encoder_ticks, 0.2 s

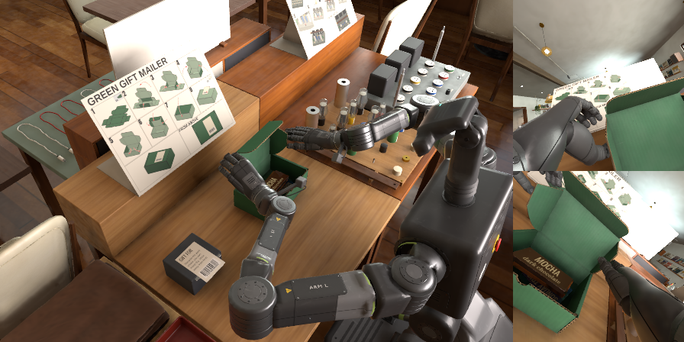R joints 84 48 -75 128 29 -79 73, 534 -136 877, 34 4 -94, 93 9 34, 28, tips 56 104 74, 27 141 99, 4 153 102, -17 145 98, -40 123 85. L joints 103 50 -103 120 -16 -57 122, 614 113 976, 76 -37 -53, -59 -9 -80, 43, tips 16 -17 124, 21 -76 125, 4 -75 125, -12 -76 122, -27 -78 109. Torso joints 173. Base. Camera 24 801 1858, 43 -57 -70, -80 -61 0
3005,2599,1191,3502,2377,1145,2879,28,56,104,74,27,141,99,4,153,102,-17,145,98,-40,123,85,3218,2622,873,3416,1871,1397,3434,43,16,-17,124,21,-76,125,4,-75,125,-12,-76,122,-27,-78,109,173,0,0,2048

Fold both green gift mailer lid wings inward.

3013,2599,1195,3500,2391,1152,2867,29,56,104,74,27,141,99,4,153,102,-17,145,98,-40,123,86,3232,2670,891,3353,1787,1662,3506,43,18,-18,124,21,-75,125,4,-75,125,-12,-76,122,-28,-78,109,172,0,0,2048
